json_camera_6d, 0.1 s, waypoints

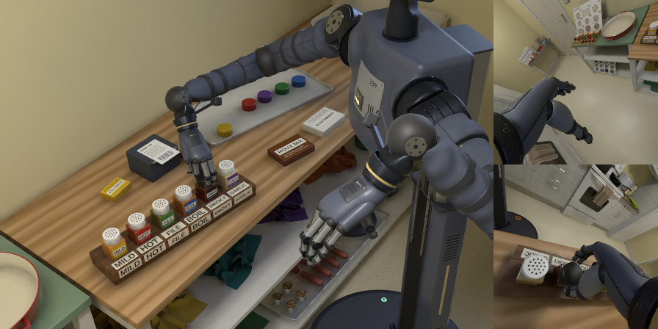R -116 30 1811, 6 79 61, 41 54 -74, 58, tips 15 10 125, 24 83 126, 6 83 126, -10 40 66, -22 39 60. L 155 128 1088, 6 79 61, 96 -22 18, 96, tips 15 12 123, 21 -106 124, 4 -106 125, -13 -107 122, -28 -104 102. Base. Camera 1238, -6 -79 -61
{"right": {"position": [-0.116, 0.030, 1.811], "rotation": [0.910, -0.295, 0.293, 0.411, 0.535, -0.738], "gripper": 0.058, "thumb": [0.015, 0.010, 0.125], "index": [0.024, 0.083, 0.126], "middle": [0.006, 0.083, 0.126], "ring": [-0.010, 0.040, 0.066], "little": [-0.022, 0.039, 0.060]}, "left": {"position": [0.155, 0.128, 1.088], "rotation": [-0.277, -0.573, 0.772, 0.959, -0.217, 0.183], "gripper": 0.096, "thumb": [0.015, 0.012, 0.123], "index": [0.021, -0.106, 0.124], "middle": [0.004, -0.106, 0.125], "ring": [-0.013, -0.107, 0.122], "little": [-0.028, -0.104, 0.102]}, "base": [0.000, 0.000, 0.000]}

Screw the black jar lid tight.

{"right": {"position": [-0.116, 0.029, 1.811], "rotation": [0.465, -0.566, 0.681, 0.883, 0.238, -0.405], "gripper": 0.058, "thumb": [0.015, 0.010, 0.125], "index": [0.024, 0.083, 0.126], "middle": [0.005, 0.084, 0.126], "ring": [-0.010, 0.040, 0.066], "little": [-0.021, 0.039, 0.060]}, "left": {"position": [0.155, 0.129, 1.087], "rotation": [-0.277, -0.573, 0.771, 0.959, -0.218, 0.182], "gripper": 0.096, "thumb": [0.015, 0.012, 0.123], "index": [0.021, -0.106, 0.124], "middle": [0.004, -0.106, 0.125], "ring": [-0.013, -0.107, 0.122], "little": [-0.028, -0.104, 0.102]}, "base": [0.000, 0.000, 0.001]}
